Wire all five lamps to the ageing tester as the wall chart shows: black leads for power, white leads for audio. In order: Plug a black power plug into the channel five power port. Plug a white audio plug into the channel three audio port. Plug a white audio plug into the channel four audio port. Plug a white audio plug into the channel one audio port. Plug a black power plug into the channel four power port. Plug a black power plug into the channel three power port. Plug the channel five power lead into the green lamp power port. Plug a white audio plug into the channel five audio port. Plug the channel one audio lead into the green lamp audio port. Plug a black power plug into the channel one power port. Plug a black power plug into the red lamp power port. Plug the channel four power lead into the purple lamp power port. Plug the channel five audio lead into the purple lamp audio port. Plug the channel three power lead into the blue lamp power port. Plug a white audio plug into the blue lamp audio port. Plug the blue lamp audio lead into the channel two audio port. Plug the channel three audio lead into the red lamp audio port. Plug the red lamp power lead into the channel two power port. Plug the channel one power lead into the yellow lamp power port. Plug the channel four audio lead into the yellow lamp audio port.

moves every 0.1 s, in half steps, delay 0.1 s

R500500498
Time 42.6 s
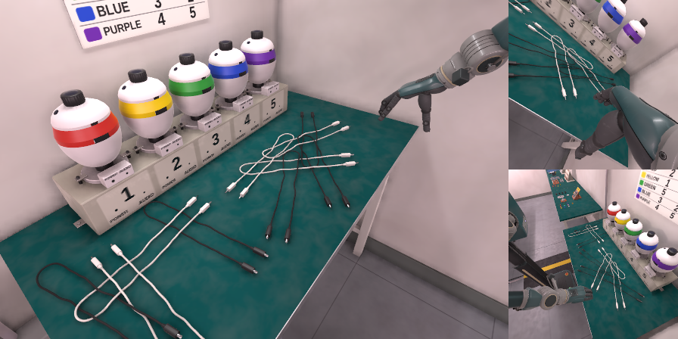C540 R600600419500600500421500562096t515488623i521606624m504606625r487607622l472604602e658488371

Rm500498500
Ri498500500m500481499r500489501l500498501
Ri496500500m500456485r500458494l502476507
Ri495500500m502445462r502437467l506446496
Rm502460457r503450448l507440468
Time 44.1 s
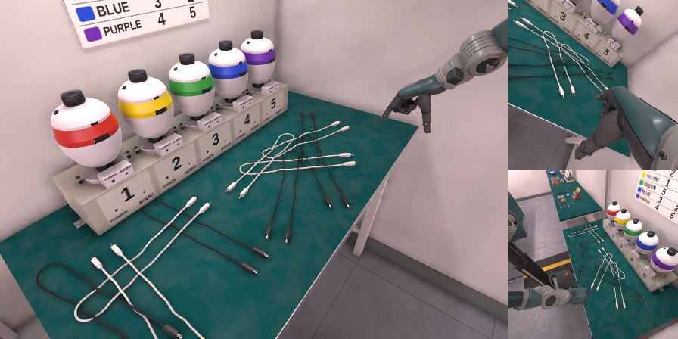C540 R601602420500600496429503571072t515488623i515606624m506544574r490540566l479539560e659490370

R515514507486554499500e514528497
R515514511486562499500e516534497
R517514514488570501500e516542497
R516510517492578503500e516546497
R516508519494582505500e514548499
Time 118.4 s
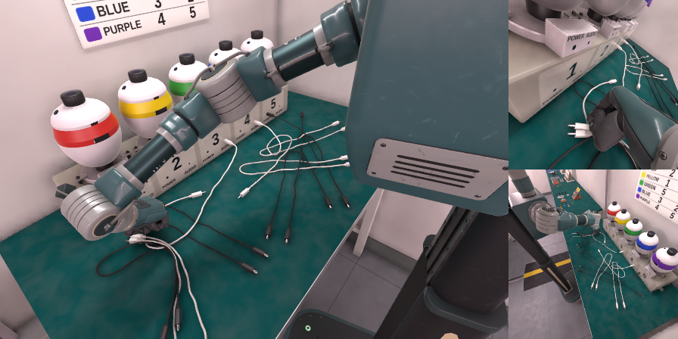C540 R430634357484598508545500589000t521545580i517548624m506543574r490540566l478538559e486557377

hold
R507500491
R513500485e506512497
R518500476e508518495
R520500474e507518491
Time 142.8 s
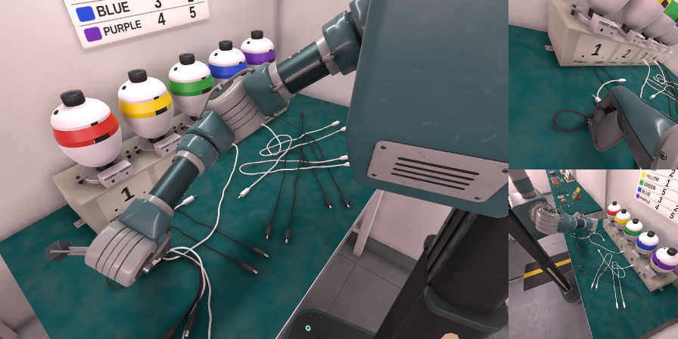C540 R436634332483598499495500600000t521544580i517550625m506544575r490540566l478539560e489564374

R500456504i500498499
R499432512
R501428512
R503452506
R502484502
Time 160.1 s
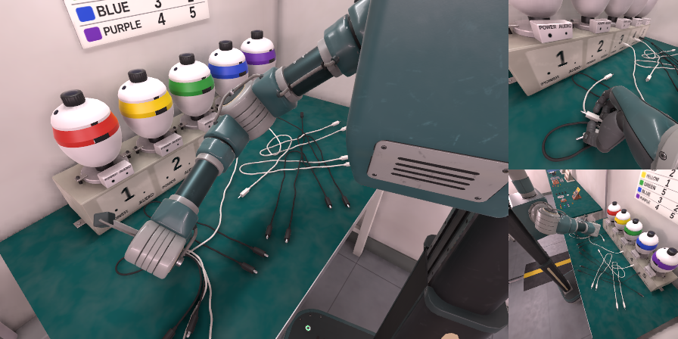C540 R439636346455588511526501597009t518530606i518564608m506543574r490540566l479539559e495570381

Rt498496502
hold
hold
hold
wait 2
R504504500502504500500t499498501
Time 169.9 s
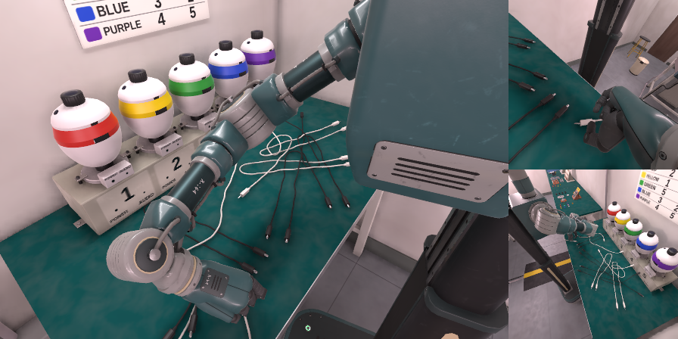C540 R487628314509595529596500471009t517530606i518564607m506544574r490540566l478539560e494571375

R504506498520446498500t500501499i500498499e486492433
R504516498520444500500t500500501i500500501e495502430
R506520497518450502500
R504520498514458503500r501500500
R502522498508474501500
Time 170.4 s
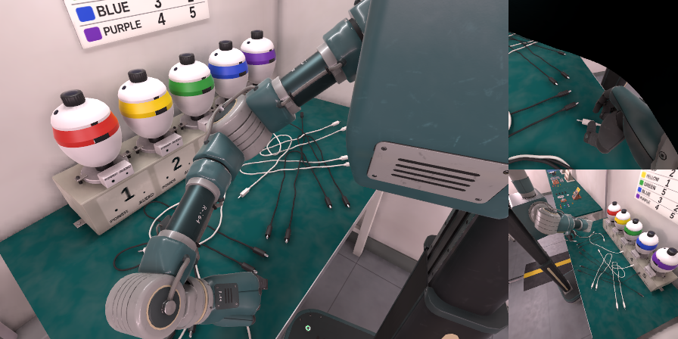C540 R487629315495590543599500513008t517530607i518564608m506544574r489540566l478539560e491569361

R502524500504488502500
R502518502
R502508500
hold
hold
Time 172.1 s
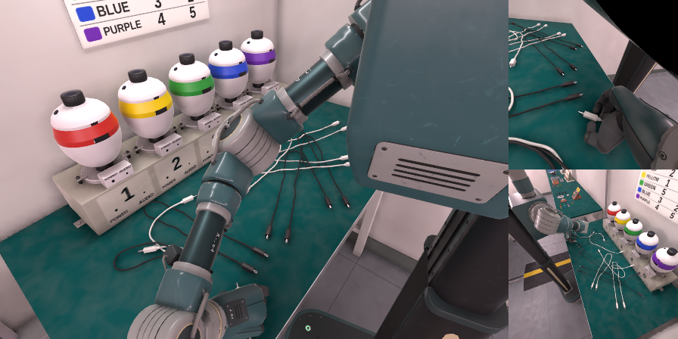C540 R488638315489588545597499525008t518530607i518564608m506544574r490540566l478539560e494573355

hold
hold
hold
hold
hold
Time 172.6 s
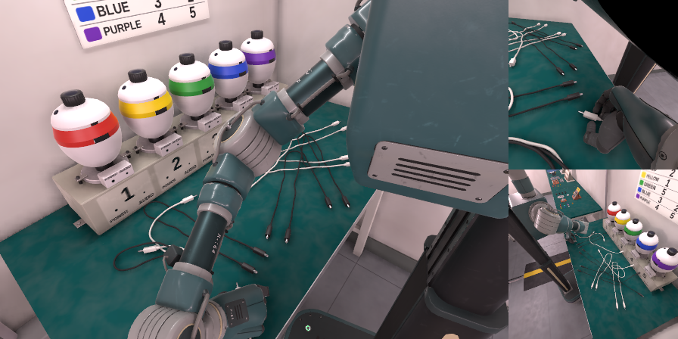C540 R488638315489588545597499525009t518530606i518564608m506544574r490540566l478539560e495573355

Rt500501500i500498500
Rt500505500i501495500
Ri501495500
Ri501494500
Ri500495500
Rt500502500i500499500
Rt500500499i500497498
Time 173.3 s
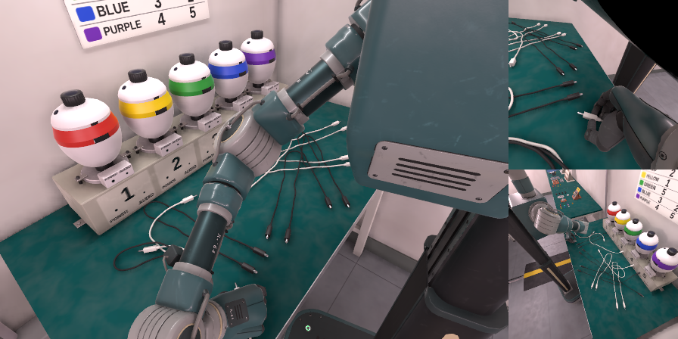C540 R488638315489588545597499525001t518534607i519557609m506544574r490540566l478539560e495573355

Rt500505496i501493495m500500497r500500497l501501498
Rt501509494i502489493
R502490500i502491495m500500497r500500497l501501497e490490505
R502474500t500506498i501492497m500500497r500500497e483480510
R500452502t500504499i501495498m500500497l500500498e471466515
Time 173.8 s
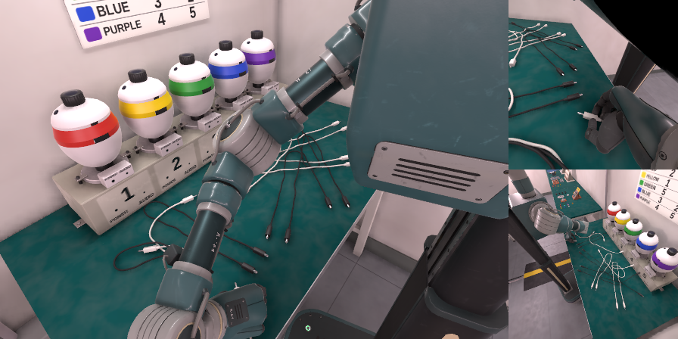C540 R488637315489589545597500525000t518535605i519556607m506544570r491540563l479540557e494573356

R502436502m500500497r499500497l500500498e467454517
R502446502i501495497m500500497l500500498e473460513
Rt500505497i501493496m500500497r500500497l500501498
Rt500506497m500500497r500501497l500501498
Rt500504498i501495497m500500497l500501498
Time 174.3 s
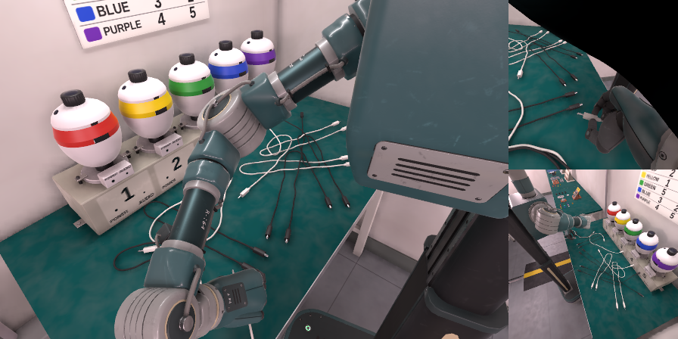C540 R488626315489589545597500525000t518535606i519556608m507544565r490540559l479540554e488565359

Rm500501498r500501498l500501498
R498492502t501506498i502493496r500501499
R491474511t501510496i502489494r500502499e485478513
R477460528500498500500t501510495i502489493e477460528
R451466559500494500500t501511495i502488493e474452547
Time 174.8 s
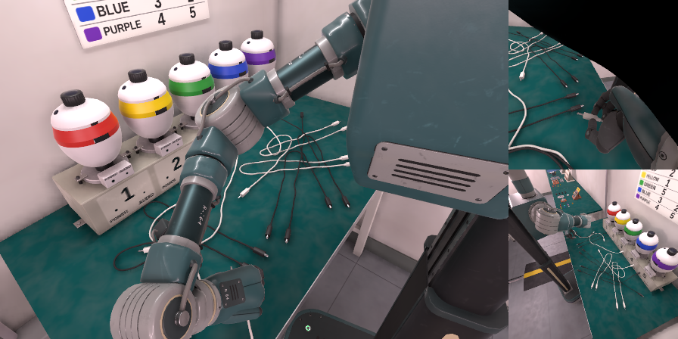C540 R486623316489589545597500525000t518535606i519556608m507545563r490542556l478542551e487563359

R430482585502486498500e477450554
R417494600502480496500
R413498603501474494500t501512494i502487492
R411502605503472494500i502488492
R411504603504468496500t501513493i502486491e500480542
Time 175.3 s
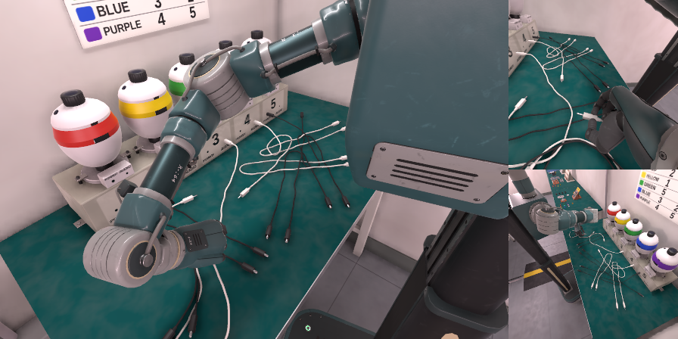C540 R467620338485589543592496540000t518535606i520555609m507545563r490543556l478542551e482552372

R413508603504468496500t502516492i502484489e506492542
R415512600504468496500t502518490i502482487e512506539
R415516596504472496500t503520488i504480485e515518531
R418522586504476498500t503522486i505478483e518532518
R428530569502480498500t504524484i506477481e516536504
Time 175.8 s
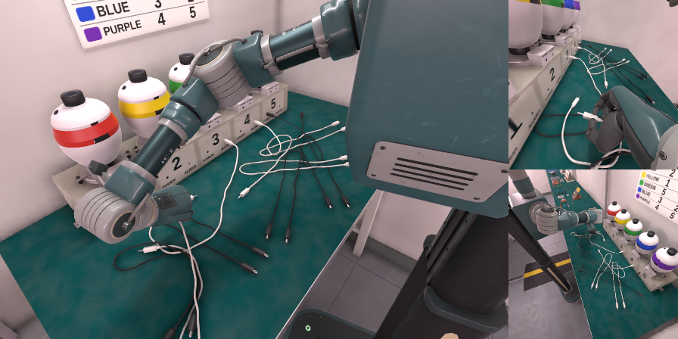C540 R443624366478589541578491562000t518535606i519555609m507545563r490543556l478542551e484552382

R443534552502486500500e513536489
R457524534502492502500e511530485
R470514521502496502500e509520485
R485506509e505512491
Rt503523485
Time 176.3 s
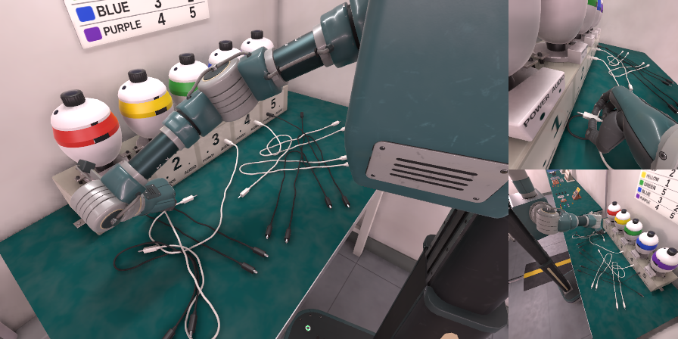C540 R433629375476588540573490567000t518536606i518556609m507545563r490543556l478542551e486557380

Rt503519489i505480485m500500499r499501499l500501499
Rt502515492i504484489m500501498r499501498l500501498
Rt501511495i503488492
R496498502498496498500l501500500
R489498509496494496500m500500501r500500501
R485498511496494496500
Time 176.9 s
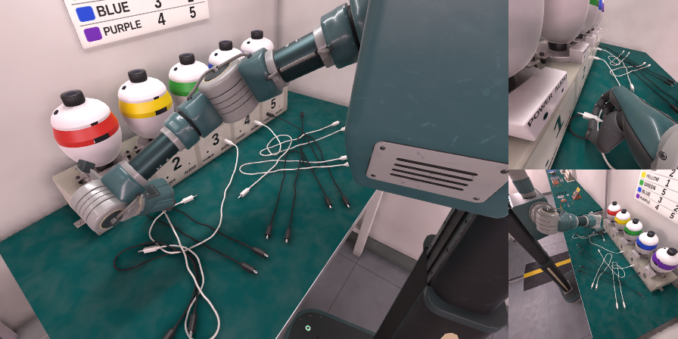C540 R432629375475589540573490568000t518535606i518555609m507546561r489544554l478543550e487558380

R489498509
R490498505
R493498507
R494498505
hold
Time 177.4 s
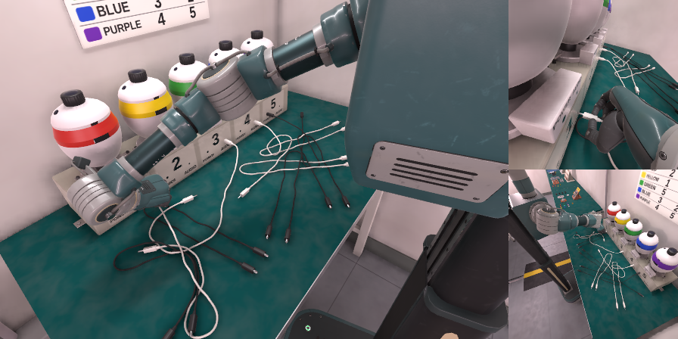C540 R429629377476590537571490570000t518535606i518555609m507546562r490544556l478543550e486557380

Ri503487491
R500500500t502514493i504485489l500499501
Rt502516491i504483487
R498500502t503520487i505480485m500499501
R491498507t503522485i505478483
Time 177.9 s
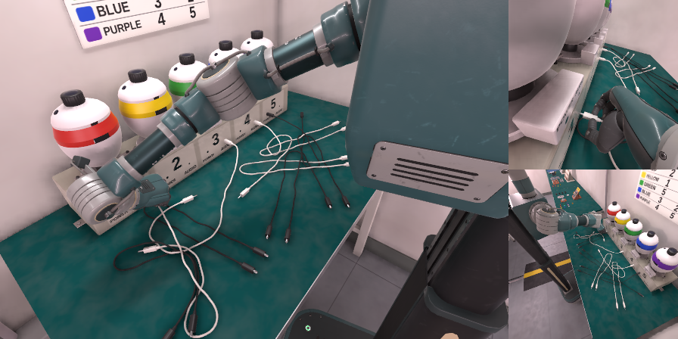C540 R429629378476590537571490570000t518535606i518555609m507546562r490544556l478542551e486557380

R485498511t503524483i506477481
R483498512
R487498509t504523485
R487498509
R487498511
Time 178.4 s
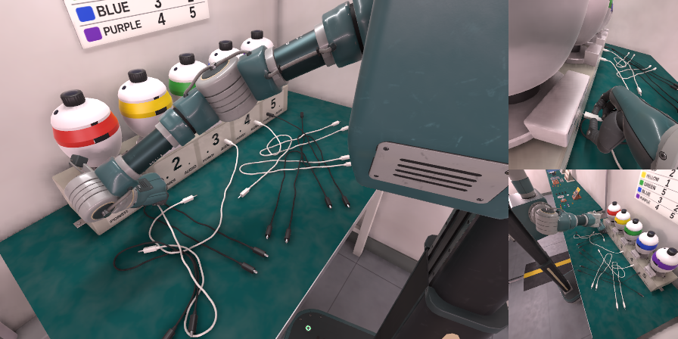C540 R427629379476590537571490570000t516537605i518556609m507545563r490544556l478542551e485556378

hold
hold
R492498505
R491498507
hold
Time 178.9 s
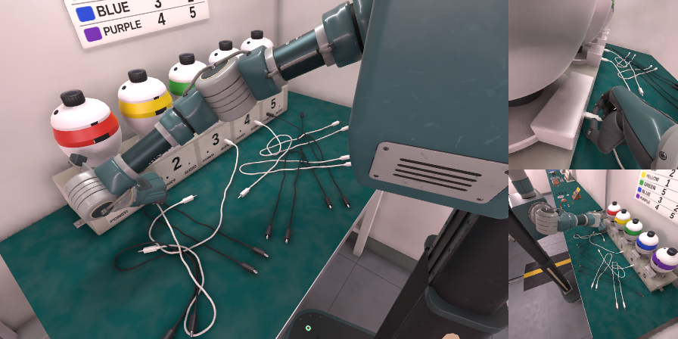C540 R426629380476590537571490570000t516537605i518556609m507545563r490544556l478542551e485556378

hold
R500498502t503515491i504483489
R508498497t501504498i501495498
Rt500499500i500501500
R506500495t500499500i500502500
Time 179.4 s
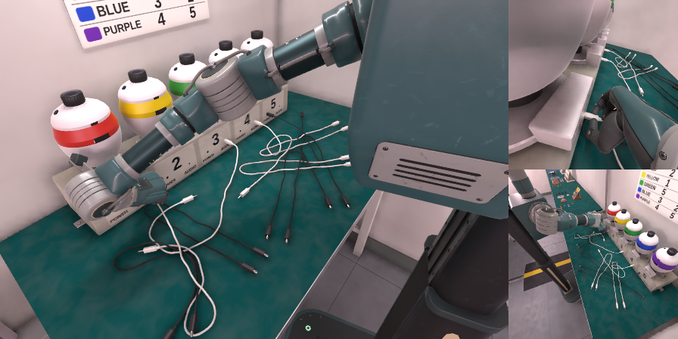C540 R427629380476590537571490570000t516536606i518556609m507545563r490544556l478542551e485556379

Rt500498500i500502500
R508496495t500497500i500502500
R515474487t500493500i499508499m500499503r500499502l500500501
R526452473i499507499m500500506r500498505l500500503
R546444454t501498501i499504499m500500506r500499503l501498505e497474530
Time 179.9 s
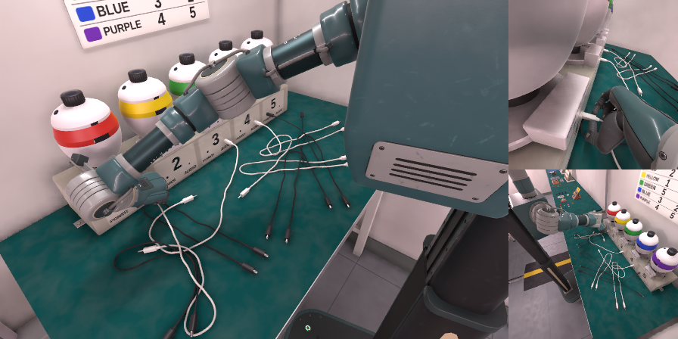C540 R428627379476590537571490570006t516531606i518561609m507544564r490543556l478542551e485556381

R565448440i500500499m500500506r500498506l501499503e488456523
R569460441m500499505r500500504l501498504e483446514
R558470454i500499500e484452505
R536486475m500500502r500500502l501499503e490474499
hold
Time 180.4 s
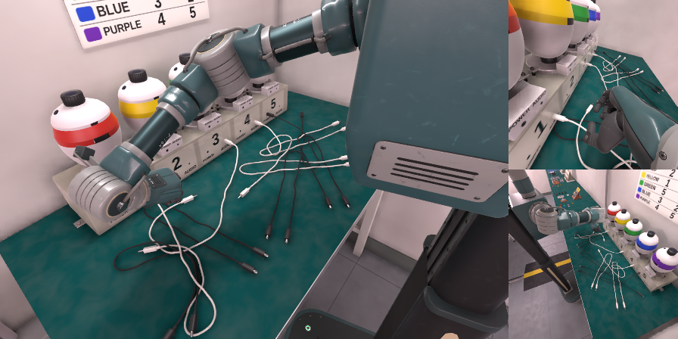C540 R441616367475589537570491571010t517529607i518565608m507543573r490541563l478539558e483546387

hold
R502500498500500498500r500499501l500500501
hold
B498503495
Rr500500501 B494510482
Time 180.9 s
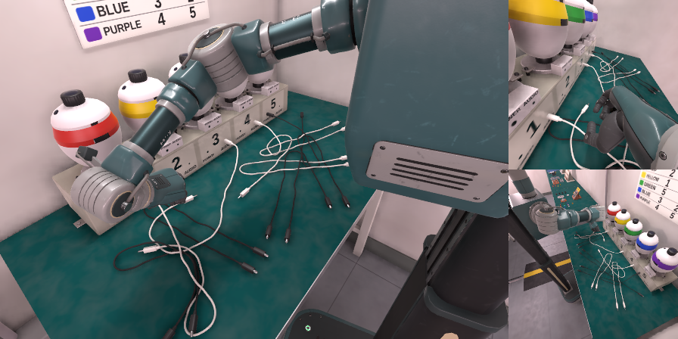C540 R443615366476590537570490570009t517530607i517565608m507544574r490540566l479539560e483544386

B488522463
B482532445
B479539436
B479539435
B482534444
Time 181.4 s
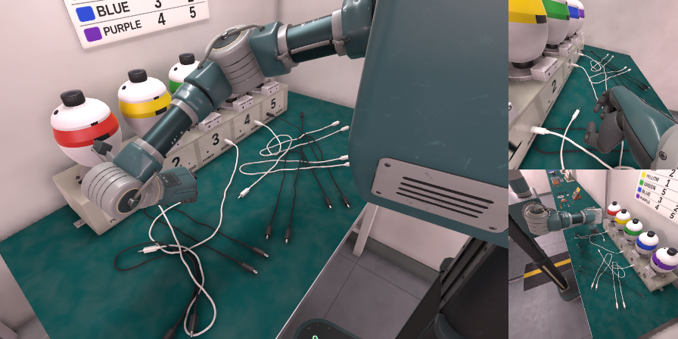C540 R453615367482590540580490559009t517530607i517565608m507544574r490540566l479539560e497544381

B486524459
B493511479
hold
hold
hold
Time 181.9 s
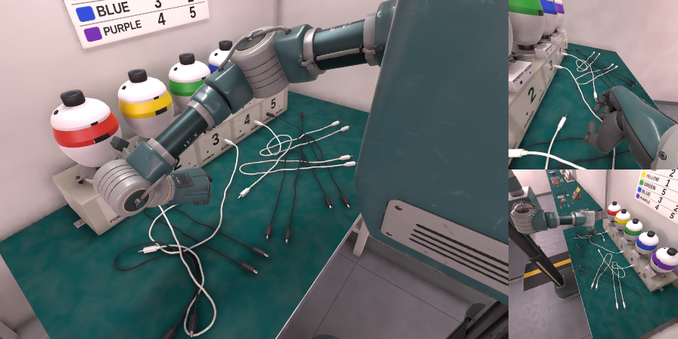C540 R458615368486590542586490550009t517530607i517565608m507544574r490540566l479539560e503544378

hold
hold
hold
hold
R500500500
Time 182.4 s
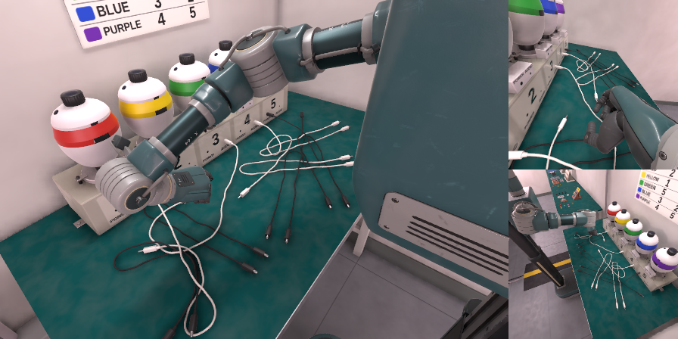C540 R459615368486590542586490550009t517530607i517565608m507544574r490540566l479539560e502544379

hold
hold
R520486500500502500500e503484514
R542476502500510500500e509470527
R567478506500530502500e515470537
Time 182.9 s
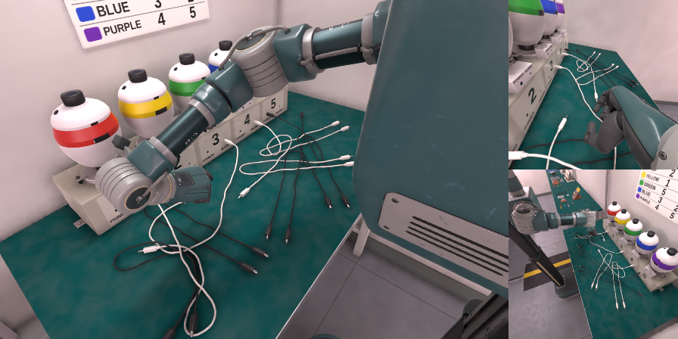C540 R460615368486590542586490550009t517530607i517564608m507544574r490540566l479539560e503543379

R581492506500550502500e517478535
R585500510500566502500e519472536
R581504508500574500500e517466533
R575504507500578500500e523472536
R571504507502578502500e540498544
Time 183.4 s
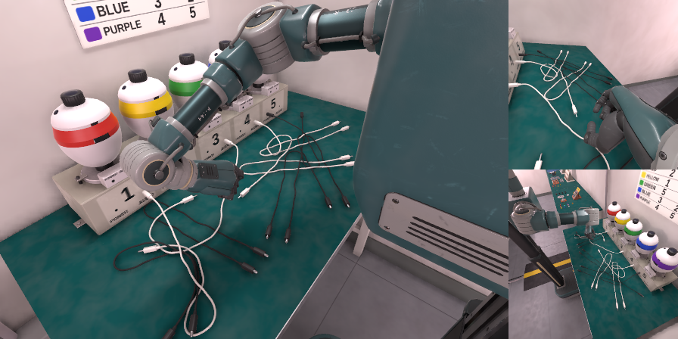C540 R479613371503590544599492511009t517530607i517564608m507544574r490540566l479539560e507536388

R567504508502578502500
R565506508500580502500e574528559
R561506508500580502500
R561504508502578500500
R559504507502578500500
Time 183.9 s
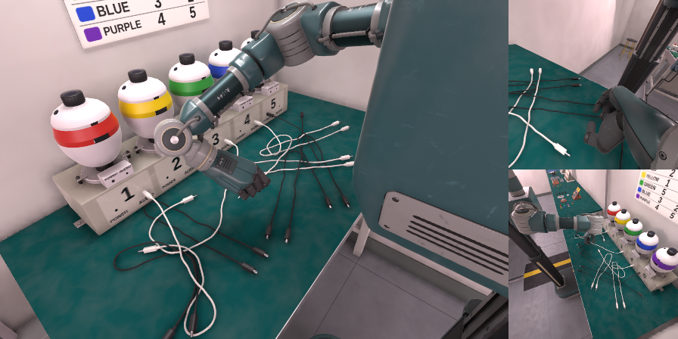C540 R496614373529590534584493447009t517530607i517564608m507544574r490540566l479539560e522538402

R559506507502578500500
R559506509502578500500
R559504509502578500500
R559504509502578500500
R561506508502578500500
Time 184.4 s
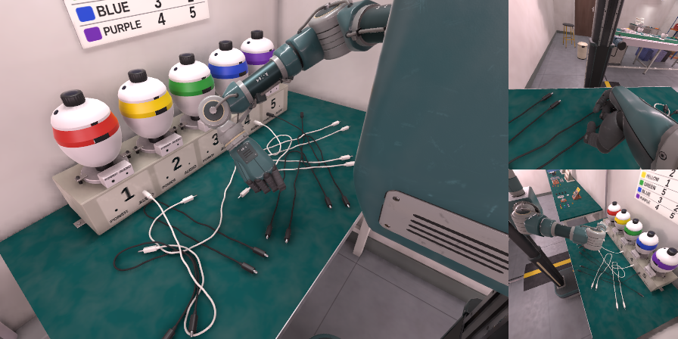C540 R511615375544589510533495406009t517530607i517564608m507544574r490540566l479539560e547539414

R561506508502576500500
R563508508502576500500
R563508508502578500500
R565508508502578498500
R567508508502576498500
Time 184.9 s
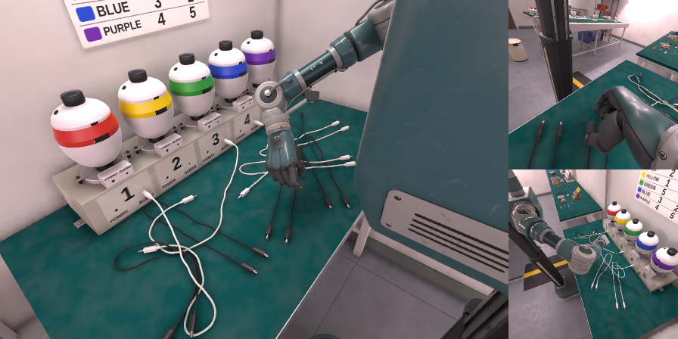C540 R526617376542589482467497406009t517530607i517564608m507544574r490540566l479539560e581536418

R569510508502576498500
R573512507500576498500
R577514509500576498500
R579522509500574498500
R577528507502568498500
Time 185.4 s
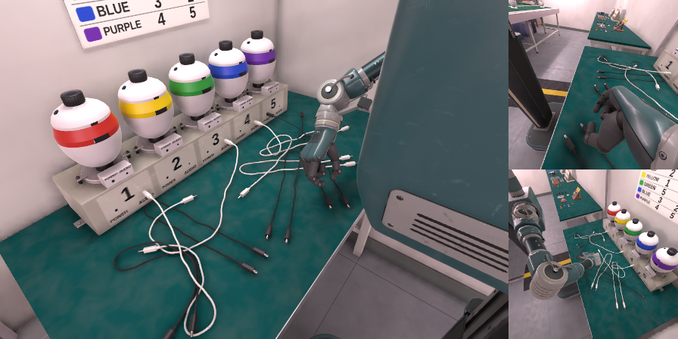C540 R543620378524588460416498446009t517530607i517564608m507544574r490540566l479539560e614528408

R561540504502558498500
R540548502500546498500
R520550500500528498500
R506542499502514500500
R498524498
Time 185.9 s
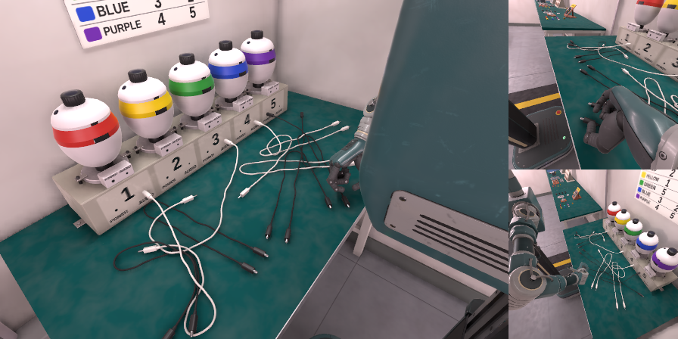C540 R556630380505588453401500489009t517530607i517564608m507544574r490540566l479539560e624523401

hold
R500500498500500500500
hold
hold
R495504494500498500500
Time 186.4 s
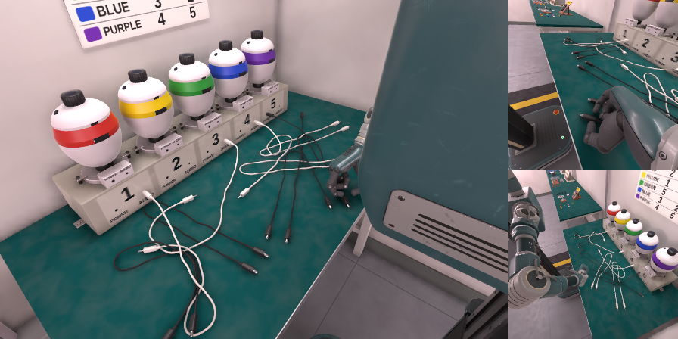C540 R556633380504588453400500491009t517530607i517564608m507544574r490540566l479539560e623524402

R493510493500496500500
R495518494500496500500
R498522498t500503500i500497500
R500520498t501505500i501495500
R500512498i501495500
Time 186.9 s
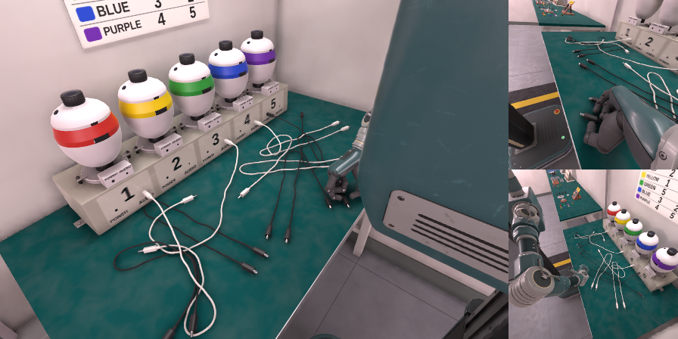C540 R555637379505588453401500489009t517530607i518564608m507544574r490540566l479539560e620527404

Rt500503500i501495500
Ri500495500
Rt499499500i500499500
Rt500502498i501495498r500500499l500500499
Rt501507496i502491495m500500497r500500497l501500497
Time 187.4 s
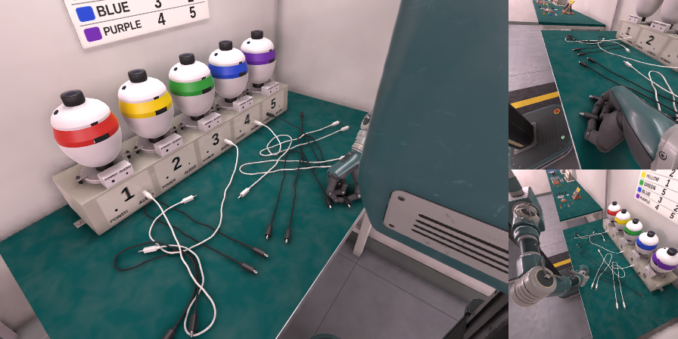C540 R555638379505588453401500489002t518534607i518558608m507544574r490540566l479539560e619528404

R502498498t501512494i502488493
R500486496t500508497i501492496m500500497r500500497l501501497
R500468496t500504499i501495498m500500497r500500497l501501497
R498446498t500504498m500500497r500500497
R500436498m500500497r500500497l500500498
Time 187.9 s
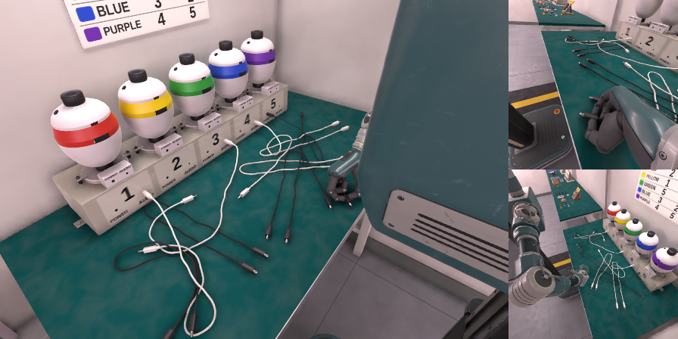C540 R556636379505588453401500489001t518535606i519557608m507544570r490540562l479540556e621526403

R500452498m500500497r500501497l500500498
R500478496
Rm500500497r500501498l500501498
hold
hold
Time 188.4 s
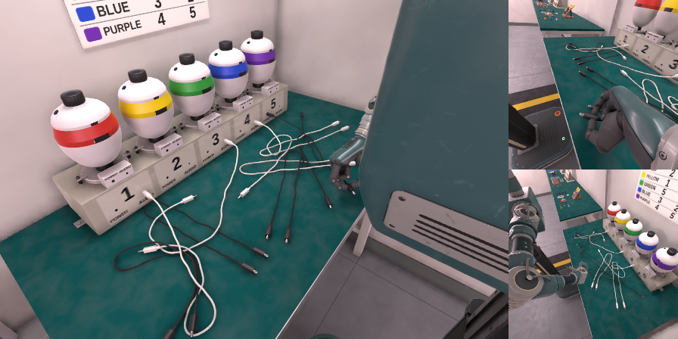C540 R556627379505588453401500489001t518535606i519557608m507544565r490541558l479540553e626521400

Rm500501498r500501498l500501499
R498496498t501506497i501493496m500501499
R491478507t501509496i502490494r499501499
R480460518500496500500t501511495i502489493r499501500
R459460534500476498500i502488493
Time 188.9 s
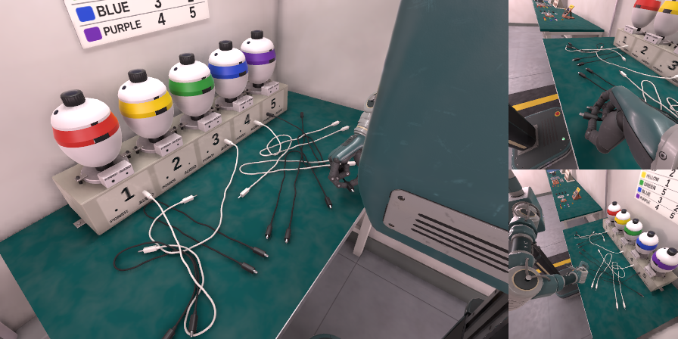C540 R555624380505588453401500489001t518535606i520556608m507545563r490542556l478542551e626520400

R442474548502454498500t501513494i501487492
R433486556502438496500
R435490554502430496500t501511495i502488493e401546559
R442492548504426496500i502488493e389540557
R446494541506424497500t502514493i501486491e386530549
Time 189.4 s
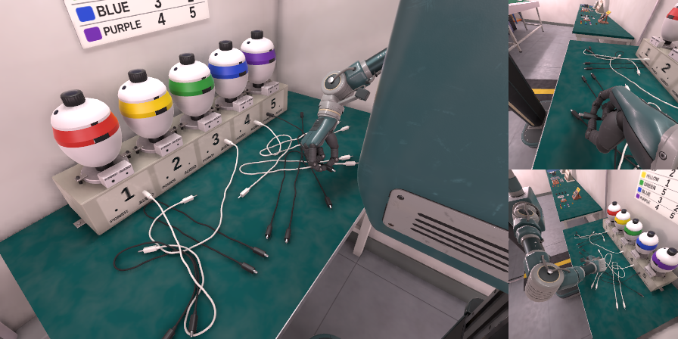C540 R542619393527588461415502447001t518535606i523556608m507545563r490543556l478542551e613528408

R451496535504424498500t503517490i500484489e385528539
R455496534504424498500t503519489i504482488e382522531
R457496534504424500500t503521487i505480485e386516523
R459496530504424500500t503523485i505478483
R460496528506422499500t503524484i505477482
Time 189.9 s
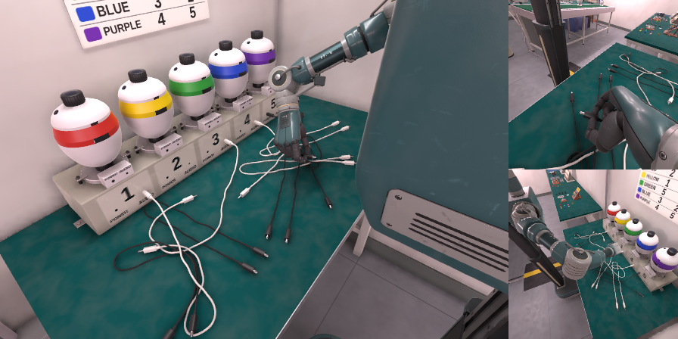C540 R530618404544589488465505407000t518535606i519556608m507545563r490543556l478542551e585534417

R462496528506422499500
R463498530504422502500
R465498529504424502500
R467500529504424502500
R469498529504424504500
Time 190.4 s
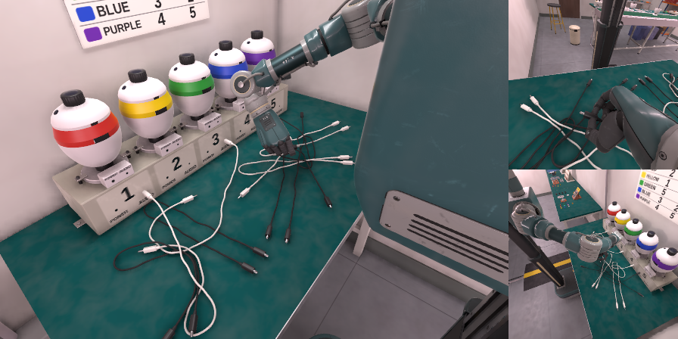C540 R521618413541589521529509405000t518536606i519556609m507545563r490543556l478542551e562535418

R469498529504422504500
R469498529504422504500e457484494
R469500533502424504500
R469498535500424504500
R471500537500424504500t503522486i505478483r500501499
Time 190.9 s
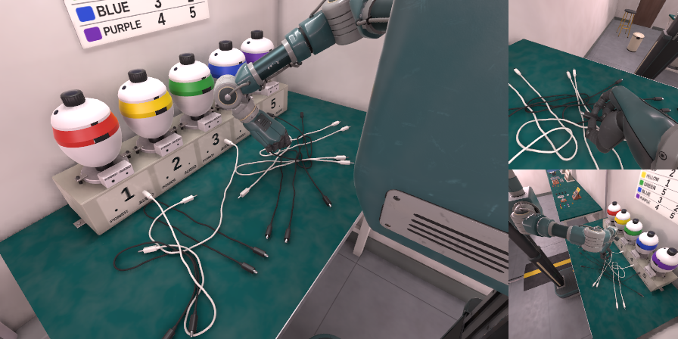C540 R512618422516589543581513443000t518536606i519556609m507545563r490543556l478542551e551532416

R469500537501424506500t503522485i505478482
R470502541501424506500t503523484i506477481
R472504545501424506500
R483514550500424504500
R491524553498426504500e535486509
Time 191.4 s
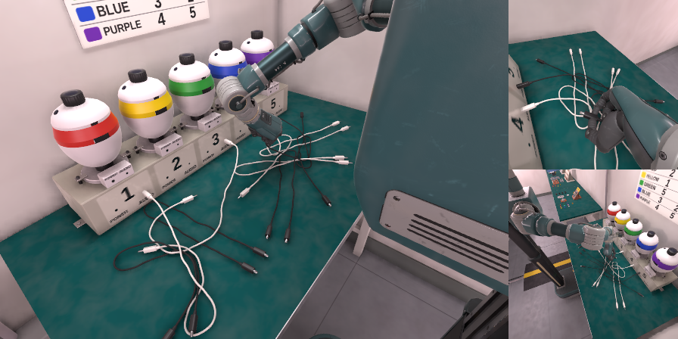C540 R503619433482589542598517505000t518536606i518556609m507545563r490543556l478542551e552529417

R489534551498428504500
R476538546498432504500e528510503
R468536539498442502500e526524502
R465528535498454502500
R467518529498472502500
